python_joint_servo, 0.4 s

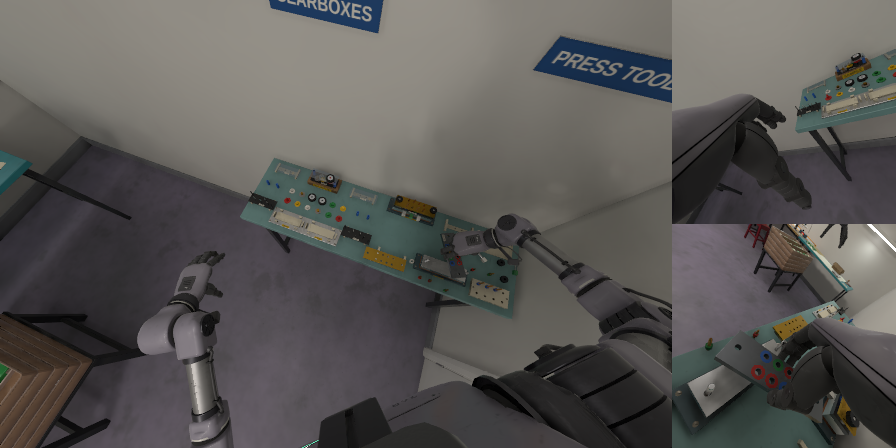R joints -26 59 87 102 -60 -97, 250 -495 106, 0 0 -100, 28 96 0, 44, tips 14 16 124, 23 75 126, 5 75 126, -12 43 56, -28 40 51. L joints -14 14 123 22 -59 -7, 435 276 231, 21 -9 -97, -94 24 -23, 96, tips 15 12 123, 26 -105 124, 5 -106 125, -16 -106 122, -40 -102 103. Torso joints 646. Base. Camera 212 -19 933, 34 -12 -93, -35 -94 0
right.servo_j([-0.449, 1.022, 1.526, 1.776, -1.054, -1.691])
right.gripper.move(0.044)
right.move_thumb(0.014, 0.016, 0.124)
right.move_index(0.023, 0.075, 0.126)
right.move_middle(0.005, 0.075, 0.126)
right.move_ring(-0.012, 0.043, 0.056)
right.move_little(-0.028, 0.040, 0.051)
left.servo_j([-0.246, 0.247, 2.150, 0.382, -1.022, -0.117])
left.gripper.move(0.096)
left.move_thumb(0.015, 0.012, 0.123)
left.move_index(0.026, -0.105, 0.124)
left.move_middle(0.005, -0.106, 0.125)
left.move_ring(-0.016, -0.106, 0.122)
left.move_little(-0.040, -0.102, 0.103)
torso.move(0.646)
base.move(0.000, 0.000, 0.000)

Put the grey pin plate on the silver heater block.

right.servo_j([-0.356, 0.959, 1.513, 1.643, -1.308, -1.874])
right.gripper.move(0.029)
right.move_thumb(0.018, 0.050, 0.114)
right.move_index(0.022, 0.057, 0.121)
right.move_middle(0.005, 0.057, 0.120)
right.move_little(-0.027, 0.040, 0.051)
left.servo_j([-0.246, 0.246, 2.149, 0.382, -1.021, -0.118])
